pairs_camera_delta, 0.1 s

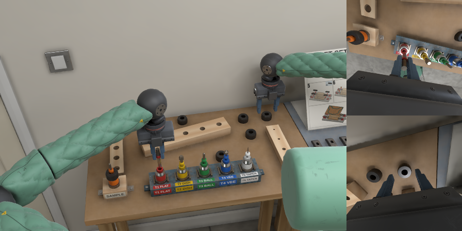R 380 -27 1570, 6 77 63, 99 -13 6, 58. L -49 127 1256, 6 78 63, 99 -13 5, 15. Base. Camera 1041, -7 -77 -63

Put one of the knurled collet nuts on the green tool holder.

R: position x=+2 y=+9 z=+7 | L: position x=+0 y=+6 z=+5 rotation rx=-0.2 ry=+0.3 rz=-0.4 grip=-15 | base forward=+0 left=+0 turn_left=+0.0
